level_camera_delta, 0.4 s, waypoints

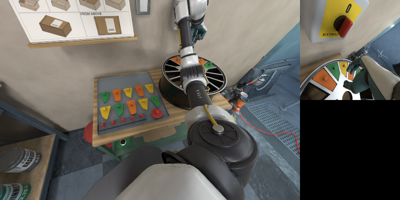R 272 273 665, 0 100 0, 72 0 69, 26, tips 15 26 124, 24 67 125, 7 67 125, -10 40 66, -22 39 59. Base. Head -40 49. Camera 1371, 4 80 60, 100 -5 0

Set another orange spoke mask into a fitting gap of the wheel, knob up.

R363494501500446500499t500499500i500501500m500500500r500500500l501500499 B500500500 E500500
